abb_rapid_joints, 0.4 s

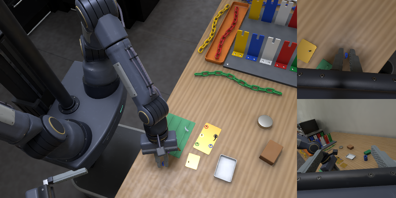R joints 38 -12 -20 119 70 87 63, 344 -338 1185, 78 62 -7, 61 -78 -13, 110. L joints -53 48 -20 98 18 30 137, 428 -134 918, 15 -34 -93, -92 -40 0, 13. Torso joints 502. Camera 582 -382 1752, -28 47 -83, 94 33 -13
T_ROB_R: MoveAbsJ [38.3,-11.9,-20.2,119.3,69.7,87.0,63.3], vmax, fine, tool0;
T_ROB_R: g_MoveTo 110.0;
T_ROB_L: MoveAbsJ [-53.0,48.3,-19.8,97.8,18.2,30.2,136.8], vmax, fine, tool0;
T_ROB_L: g_MoveTo 13.3;
Set_torso [501.5];

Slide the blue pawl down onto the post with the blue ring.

T_ROB_R: MoveAbsJ [38.3,-11.8,-20.2,119.3,69.7,87.1,63.3], vmax, fine, tool0;
T_ROB_L: MoveAbsJ [-52.7,48.9,-19.6,98.5,19.2,28.4,137.2], vmax, fine, tool0;
